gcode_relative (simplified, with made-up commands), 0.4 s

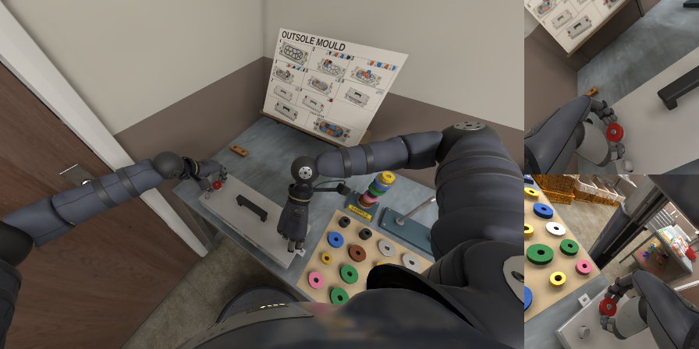R 281 -160 79, 0 0 -100, -88 47 -1, 26, tips 14 25 124, 24 66 126, 6 66 125, -10 41 56, -22 42 51. L 533 50 82, -1 0 -100, -66 75 0, 39, tips 15 -20 124, 24 -74 126, 7 -74 125, -10 -40 66, -22 -39 59. Base. Head -14 52. Camera 123 -18 629, 60 -15 -79, -25 -97 0

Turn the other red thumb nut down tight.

T1 G91 G1 X-0.3 Y-0.3 Z-0.3 A0.3 B-0.1 C-44.0 S11.5
T1 M100 (thumb) 0.9 0.2 -0.1
T1 M100 (ring) 0.4 1.7 -0.9
T2 G91 G1 X0.3 Y-0.4 Z0.0 A-0.2 B-0.1 C37.5 S39.2
